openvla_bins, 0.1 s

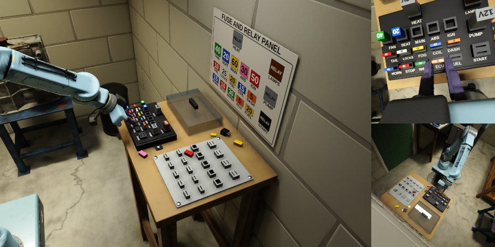R -195 -21 977, 58 44 68, 41 57 -71, 17. Base. Camera 1509, 0 -78 -63

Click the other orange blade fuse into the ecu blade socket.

128 130 129 128 128 128 0 128 128 128
